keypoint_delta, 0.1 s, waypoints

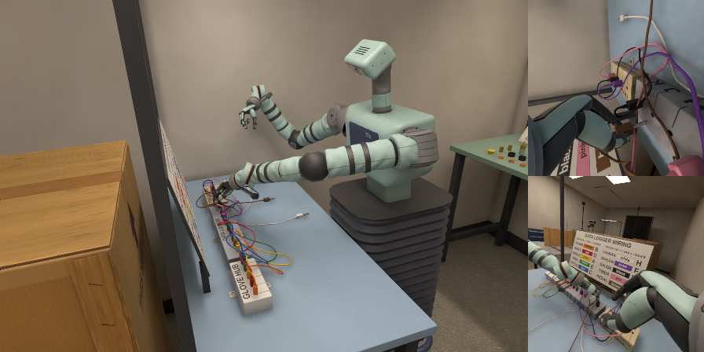R -81 407 1467, 19 77 -61, -83 -21 -52, 16, tips 12 20 104, 12 60 106, 5 36 62. L -218 614 1200, -71 68 -18, 29 5 -95, 4, tips 13 -27 104, 13 -50 105, 6 -38 52. Base. Camera 1535, -2 40 92, 100 5 0

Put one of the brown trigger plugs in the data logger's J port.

R500500499504501503496500499t501500500i500500500m500501499 L507499500501502504503503496t501489497i502511496m500500500 B501499500
